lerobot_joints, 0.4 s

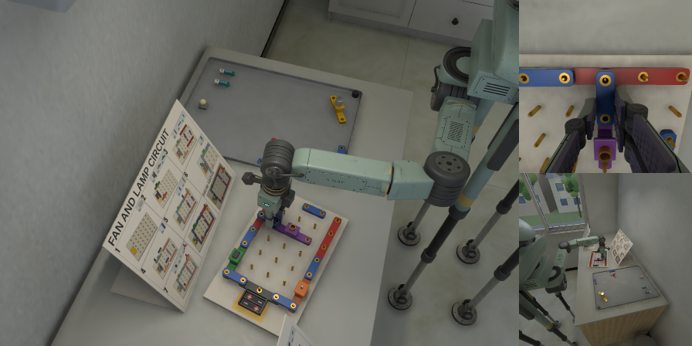R joints -91 102 91 86 77 90 16, 611 416 54, 0 0 -100, -20 -98 0, 19. Torso joints 577. Base. Camera 484 1098 1227, 14 -56 -82, -96 -28 3
{"j1.pos": -90.9, "j2.pos": 102.5, "j3.pos": 90.9, "j4.pos": 86.3, "j5.pos": 77.4, "j6.pos": 90.1, "j7.pos": 16.5, "grip.pos": 16, "t1.pos": 576.6, "forward.pos": 0.0, "left.pos": 0.0, "turn_left.pos": 0.0}

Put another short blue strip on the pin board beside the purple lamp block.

{"j1.pos": -91.0, "j2.pos": 101.8, "j3.pos": 91.4, "j4.pos": 86.6, "j5.pos": 78.0, "j6.pos": 89.3, "j7.pos": 16.3, "grip.pos": 24, "t1.pos": 576.5, "forward.pos": -0.1, "left.pos": 0.1, "turn_left.pos": 0.0}
